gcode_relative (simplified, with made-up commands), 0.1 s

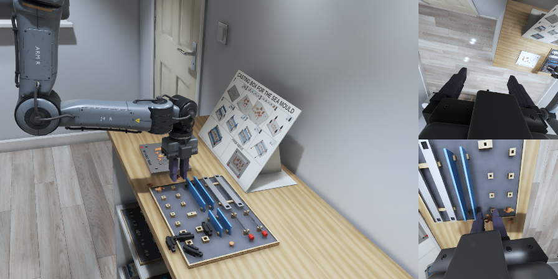R 345 -242 62, 0 0 -100, -100 -10 0, 22. L 440 374 554, 0 0 -100, 0 -100 0, 94. Base. Camera -6 -1152 665, 39 81 -44, 91 -40 8

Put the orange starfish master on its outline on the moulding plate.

T1 G91 G1 X5.1 Y24.5 Z-0.2 A-0.1 B0.1 C-0.6 S19.2
